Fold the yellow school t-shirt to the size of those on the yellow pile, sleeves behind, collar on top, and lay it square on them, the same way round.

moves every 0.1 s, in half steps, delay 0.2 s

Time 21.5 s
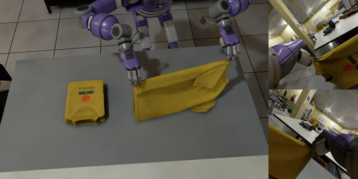C555 R487747430511591460524459412000t515546621i520559626m504555625r488550622e422732521 L588747458511591461475541588000t514449620i521446625m503447624r488451622e630731551

R491530534514500505500 L489530536512500503500
R490530533512500503500 L490528533512500503500
R490530533512500503500 L490528533512500503500e505500506
R488530534512500503500 L490530533512500503500e506500508
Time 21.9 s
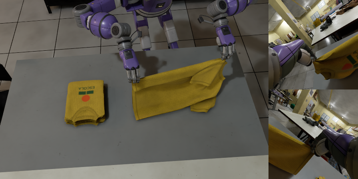C555 R484753438509595469525468409000t515546621i520559626m504555625r488550622e419734524 L586754466509595469474532591000t514449620i521446625m503447624r488451622e631733553

R490528533511498504500 L491530534512500503500e506502508
R490530533511500504500 L490530533511500504500
R491532534511500502500 L490532533511500504500
R490532533511500502500 L491532532510500503500
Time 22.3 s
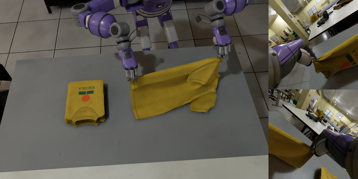C555 R482760446506597477526477406000t515546621i520559626m504555625r488550622e416735527 L583760474506597477474523594000t514449620i521446625m503447624r488451622e633733554

R490530530510500503500 L491530532510500503500
R491532532511500504500 L490532533512500503500
R491534532511500504500 L490532533512500503500
R490534533510500503500 L491532532510500503500
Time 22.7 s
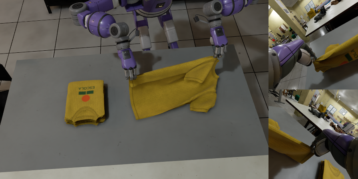C555 R480767453504599485527484405000t515546621i520559626m504555625r488550622e413737531 L581768482504599485473515595000t514449620i521446625m503447624r488451622e634736556

R490532533510500503500 L491532532510500503500
R491532532510500503500 L491534532510500503500
R491532532510500503500 L491534532510500503500
R490532533510500503500 L490534533510500503500e506504508
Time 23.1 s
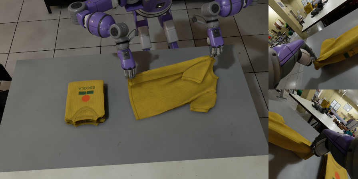C555 R478775461502600492527492404000t515546621i520559626m504555625r488550622e411738534 L579775489502600492473508596000t514449620i521446625m503447624r488451622e635739557

R489532531510500503500 L490532533508500501500
R490534533510500503500 L490530533508500501500
R490532533508500501500 L491532532510500503500
R490532533508500501500 L491532534510500503500
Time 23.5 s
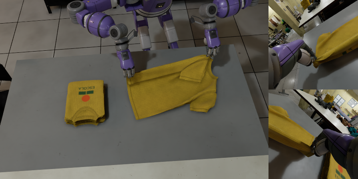C555 R476782468500600499527499404000t515546621i520559626m504555625r488550622e409740538 L577782497501600499473501596000t514449620i521446625m503447624r488451622e636741559

R490530533510500503500 L491532534510500503500
R490532533510500503500 L490530533510500503500
R491530532510500503500 L490530533510500503500
R490530533511500504500 L490530533510500503500
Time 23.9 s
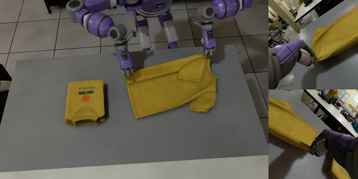C555 R474789476499600506527506404000t515546621i520559626m504555625r488550622e407741542 L575789504498600506473494596000t514449620i521446625m503447624r488451622e637744560

R491530534511500504500 L490532533510500503500
R491530534510500503500 L491532534510500503500
R491530534508500501500 L491528534510500503500
R488530534507500502500 L491528534507500502500e502508506
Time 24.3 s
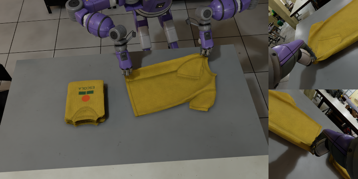C555 R471796484496599513527514405000t515546621i520559626m504555625r488550622e405741545 L573796512496599513473486595000t514449620i521447625m503447624r488451622e637747561

R489528536 L489528536504500502500e502508506
R490524533503500500500 L490524533
R492520529 L492520529
R494516525 L493516523
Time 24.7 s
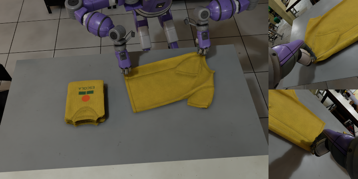C555 R469802491495599517526517405000t515546621i520559626m504555625r488550622e403742550 L571802520495599516473483595000t514449620i521447625m503447624r488451622e638750562

R495512519 L493512518
R495508514 L496508511
R498504507 L498506504502500499500
R500502503 L500504503
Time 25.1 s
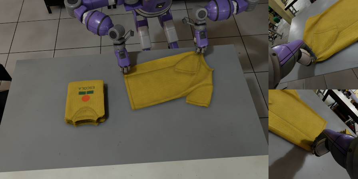C555 R468805496495598517527517405000t515546621i520559626m504555625r488550622e402741554 L569805524495599516473483595000t514449620i521447625m503447624r488451622e638752563

hold
L500500500
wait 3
R500498500t505529483i499474488m501490494r500501500 L500498503501500502500t505477485i498519490m501509495r500498500
Rt502512494i500487494m501498497r499507500 L500496503504500502500t503494496i499507496m501500499r499492500
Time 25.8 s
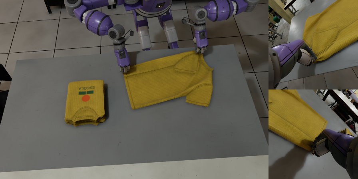C555 R468805496495598517526518405000t515546621i520559626m504555625r488550622e402741554 L569805524496598517473482595000t514449620i521447625m503447624r488451622e637752562

R500496500t500489502i500502499m500508500r500514500 Lt501517504i500492500m501490501r499485500
R500496500t499481503i500508499m500511500r500512500 L500496500504500502500t501525505i500487501m501486502r500488500
R500496500t499478504i500509500m500511501r500510500 L502496499504500502500t500528505i500487501m501486502r501490500
Rt499485502r500506500 L502496499506500501500t500515502i499492501m500493501r501494500
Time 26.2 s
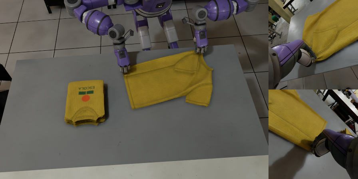C555 R468804496495598517526518405007t515539623i521560625m504561625r487562622e402741554 L569804525494598520474480594005t515460622i522440625m504439625r487439622e638752562

R500496500t500495500i500502500m500502500 Lt500504501i499498500m500498500r500496500
Rt500501500 L500498500504500502500t500499500m500501500
Rm500499500 L500498500i500501500m500501500
hold
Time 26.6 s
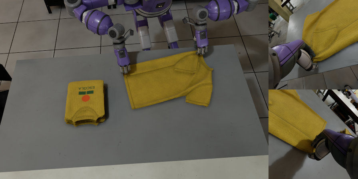C555 R468804496495598517526518405027t515525624i521567625m504568625r487567622e402741554 L569804525493597523474476593026t515474625i521433625m504432625r488433622e638751562

hold
hold
R500492500t500499500i500501501m500501500e500506503 L500492497t500501500i500499500m500499500r500499500
R500480500t500498500i500502501m500502500r500502500 L501482494503500500500t500503500i500497500m500497500r500497500e498484494
R500466497t500497500i500503500m500503500r500503500 L503466490506500501500
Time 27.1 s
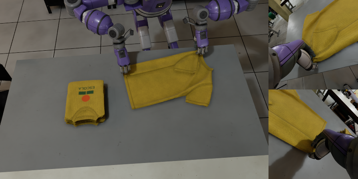C555 R468803496495598517526518405025t515527625i521567625m504567625r487568622e402742555 L569803525493597523474476593025t515473624i521433625m504433625r488433622e638751562

R501456492m500502500 L503454485
R503458485 L505456474
R506462475497500500500 L507460460
R511470462496500498500 L505464441496500498500
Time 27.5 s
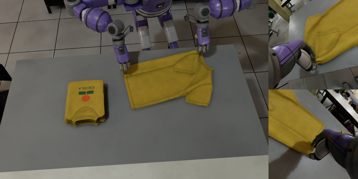C555 R468794494495598517526517405031t515524625i521570625m504570625r487570622e402741554 L570794521493596526474473593031t515476624i521430625m504430625r488430622e637745561

R514474449494500499500 L503466428490500497500
R517478437492500499500 L499468416488500497500e477482467
R517480429490500497500 L496474410488500497500e471484462
R518486428490500497500 L496480405488500497500e471490462
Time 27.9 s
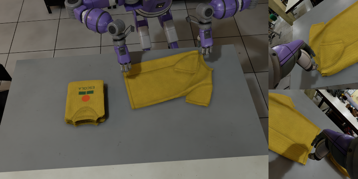C555 R471788483496599512527513404031t515524625i521570625m504570625r487570622e405740545 L570787505494598521473479594031t515476624i521430625m504430625r488430622e633742555

R518490428490500497500e522492456 L497488404486500495500e468496461
R518494431490500497500 L498492406486500495500e468498464
R516496435490500497500 L496498410488500497500e466500465
R516504438493500498500 L497506407488500497500e463504465
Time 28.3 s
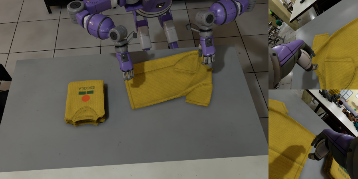C555 R475786467498600506527506404031t515524625i521570625m504570625r487570622e410739536 L570783484497599512473488595031t515476624i521430625m504430625r488430622e626740546

R516508438493500498500 L497510404488500497500
R516512438493500498500 L499516403488500497500
R515514441493500498500 L497522407488500497500
R516518445494500499500 L498528411489500498500
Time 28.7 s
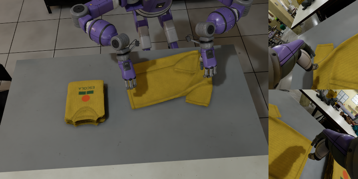C555 R478787453500600501527501404031t515524625i521570625m504570625r487570622e416739527 L569785463499600504473496596031t515476624i521430625m504430625r488430622e617742538

R514522449494500499500 L499532420492500499500e453512471
R511526459 L500536434493500498500
R509530468497500500500 L500538450
R506538478 L502546466
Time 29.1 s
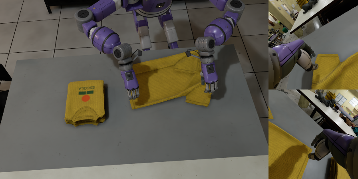C555 R482793441501600498527498404031t515524625i521570625m504570625r487570622e422741520 L569792444501600499473502596031t515476624i521430625m504430625r488430622e606745532

R503544485 L503548480
R501536492 L501538492
R502522496 L501524494
R500512500
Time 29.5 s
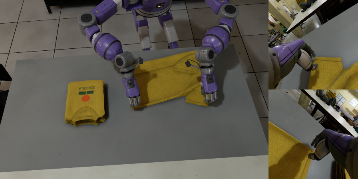C555 R482801438501600498527498404031t515524625i521570625m504570625r487570622e424744518 L569801440501600498473502596031t515476624i521430625m504430625r488430622e601750530

L500504500
hold
L500500500
L500500500
R500502503 L498502501
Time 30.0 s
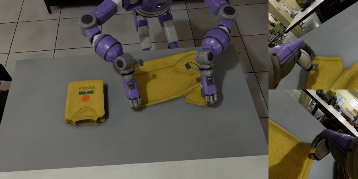C555 R482802438501600498527497404031t515524625i521570625m504570625r487570622e424744518 L569802440501600498473502596031t515476624i521430625m504430625r488430622e601751530

R496506505 L500506503
R496512508503500500500 L499512506501500502500
R496516508 L500516507
R499518506 L501518504
R500520503 L501520502502500499500
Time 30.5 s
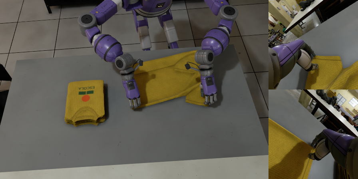C555 R482804440501600499527499404031t515524625i521570625m504570625r487570622e424745518 L569804441500600498473502596031t515476624i521430625m504430625r488430622e602752530

R500516500 L500516500
R500510500 L499510498
R500506500 L500506500
hold
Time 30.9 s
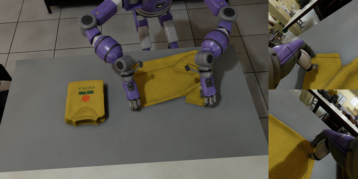C555 R482807440501600499527499404031t515523625i521570625m504570625r487570622e424746518 L569807441501600499473501596031t515476624i521430625m504430625r488430622e601753530

hold
R498506501t501505500i500498500m500497500r500496500 L498504501t500497500i500503500m500503500r500503500
R498506504t500507500i500495500m500495500r500494500 L498504504t500495500i500505500m500505500r500505500
R498506504m500495500e497494502 Li500505500m500505500r500505500
R498506504t500507500i500495500m500495500r500494500 L499504506t501496500i500505500m500505500r500506500
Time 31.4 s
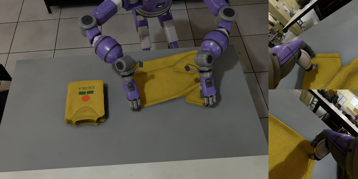C555 R482807440501600499527499404029t515525625i521569625m504568625r487569622e424746519 L569807441501600499473501596028t514475624i521431625m504432625r488431622e601753530

R498506504t500506499i500495500m500495500r500494500 L499506506t500496500i500505500m500505500r500505500
R498506504t500507499i500495500m500495500r500494500 L498506504i500505500m500505500r500506500
R498506504t500506500i500495500m500495500r500494500 L499506506t500497500i500506500m500505500r500506500
R496506505i500495500m500495500r500494500 L499506506t501496500i500506500m500505500r500506500
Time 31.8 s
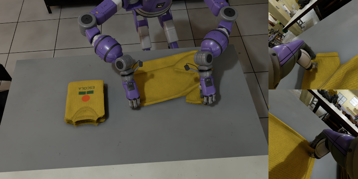C555 R481807441501600499527499404016t515531625i521563625m504562625r487561622e423745519 L568807442501600498473502596017t515470624i521437626m504438625r488438622e602754531

R496506505t500505500i500495500m500495500r500494500 L499506506i500506500m500505500r500506500
R498506504t500506500i500495500m500495500r500494499 L499506506t500496501i500506500m500505500r500506500e504496502
R498506504t500506500i500494500m500494500r500494499 L499506506t500496501i500506500m500505500r500506500e506492501
R496506505t500507500i500494500m500494500r500494500 L499506506t500496500i500507499m500505500r500506500e504498502
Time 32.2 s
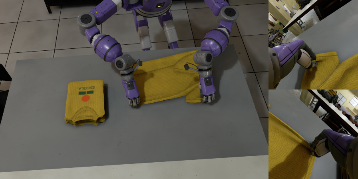C555 R481807442501600499527498404005t515536625i521557626m504556626r487554622e422745520 L568807443501600498473502596007t515466624i521444626m504444626r487445622e603753531

Rt500509499i500493499m500494499 Lt500494499i500507498m500506499r500505499
R498508501i500492498m500493499 Lt500493499m500506499
Rt501513496i499491497m500495498 Lt500496499i500503499m500503499
Rt503530487i498482493m501490495 Lt502482493i499512495m500505497
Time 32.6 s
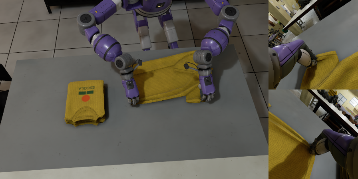C555 R481807443501600498527498404000t515539626i522554627m504552627r487547622e422745520 L568807444501600498473502596000t515463625i521448626m504449626r487452621e604753531

Rt506544475i496473487m502486492 Lt504466483i497522490m501510494
Rt507547471i496471485m502485491 Lt506456473i496529485m501514492
Rt507548472m502485491 Lt506456474
Rm504486492
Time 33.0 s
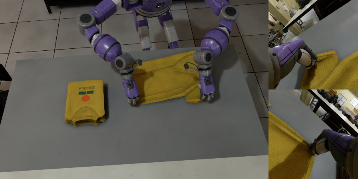C555 R481807443501600498527498404000t515541626i523551626m502550626r487547622e422745520 L568807444501600499473502596000t515462625i522449626m504450625r487453621e604753531

Ri496471485
Lt506455473i496529484m500514492
hold
R497504500 L500502500
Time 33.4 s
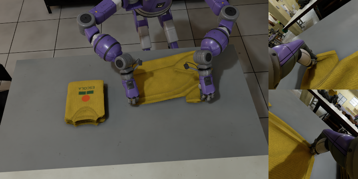C555 R481807443501600498527498404000t514542625i522552626m503550626r487547622e422745520 L568807444501600499473501596000t515461625i522449626m505450625r487453621e604753531

R497502500 L500496500
R499496498 L500486500i496529484
R500490500497500500500 L498474501497500500500
R498484501 L500466503
R498480501496500498500 L501460504496500498500
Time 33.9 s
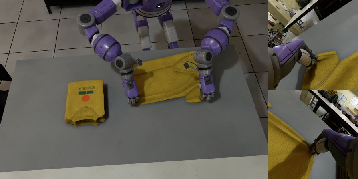C555 R481806443501600498527498404000t514542625i522552626m503550626r487547622e422745521 L568804444501600498473502596000t515461625i522449626m505450626r487453621e604751531

R500478503494500499500 L499456506496500498500
R500480503494500499500 L496456508494500499500
R500482503496500498500 L496458511
R498482504496500498500 L497460515496500498500e515476506
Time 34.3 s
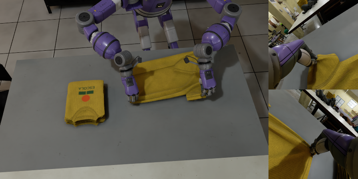C555 R481802444501600494527494404000t514542625i522552626m503550626r487547622e420744522 L568795446502600495473506596000t515461625i522449626m505450626r487453621e607748532

R498482507494500499500 L494462522494500499500e519476508
R497484510494500499500 L492462526494500499500
R497486510496500498500 L492464529496500498500
R497490510496500498500 L490466533496500498500
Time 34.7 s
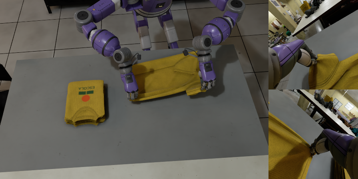C555 R480798445503600491527490404000t514542625i522552626m503550626r487547622e418743525 L567787450502600491473510596000t515461625i522449626m505450626r487453621e611743534

R497492510494500499500 L492474529496500498500
R499494508 L493480523497500500500
R496498505497500500500 L497488515
R497498502 L497494510499500498500
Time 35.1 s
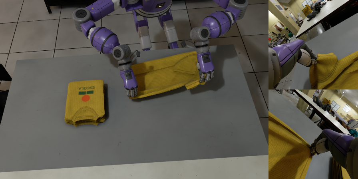C555 R480796447503599487527487405000t514542625i522552626m503550626r487547622e416743527 L565780456503599487473513595000t515461625i522449626m505450626r487453621e614741536

hold
L498498501500500500500
hold
L500500500
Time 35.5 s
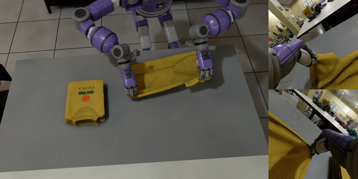C555 R479796447504599486527486405000t514542625i522552626m503550626r487547622e415743528 L564780457504599487473514595000t515461625i522449626m505450626r487453621e614741536

hold
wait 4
Re498522504
Re500530503
R500502500e501526502
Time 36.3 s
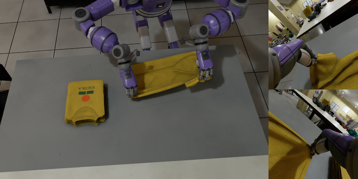C555 R480795447504599486527486405000t514542625i522552626m503550626r487547622e415745528 L564780457504599487473514595000t515461625i522449626m505450626r487453621e614741536

Re503526500
Re502530503
Re504530502
Re502534506
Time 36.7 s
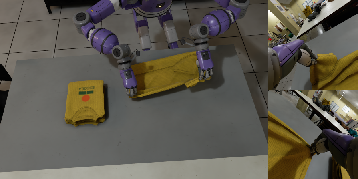C555 R480796447504599487527486405000t514542625i522552626m503550626r487547622e416751528 L564779457504599487473514595000t515461625i522449626m505450626r487453621e614741536

Re505534504
Re508534501
Re510540503
Re512544503
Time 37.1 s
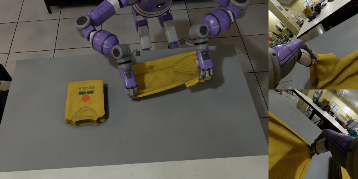C555 R480796447504599487527486405000t514542625i522552626m503550626r487547622e417758529 L564780457504599487473514595000t515461625i522449626m505450626r487453621e614741536

Re515548503
Re520550503
Re525554503
Re527552502
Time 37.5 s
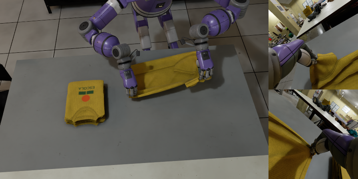C555 R480796447504599487527486405000t514542625i522552626m503550626r487547622e420769530 L564780457504599487473514595000t515461625i522449626m505450626r487453621e614741536

L500500503
R500500503 L498498507
R499498506497500500500 L497494512
R498500507496500498500 L496494518
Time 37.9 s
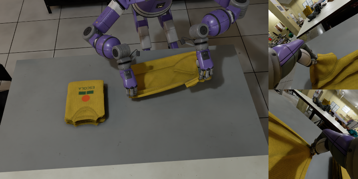C555 R480796447504599487527486405000t514542625i522552626m503550626r487547622e423775530 L564779458504599487473514595000t515461625i522449626m505450626r487453621e614741536

R499498508494500499500 L493492523
R497498510494500499500 L492494529e506490505
R496498511493500498500 L489494536e512490509
R497500512492500496500 L489496541e512496509
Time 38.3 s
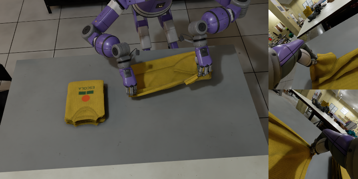C555 R479795449504598483527482405000t514542625i522552626m503550626r487547622e421775533 L563778463504599486473514595000t515461625i522449626m505450626r487453621e616739538

R495500514492500496500 L487496543e512496509
R495500514493500498500e487502523 L487498543
R497500515493500498500 L486500544
R497502512492500499500 L487502543
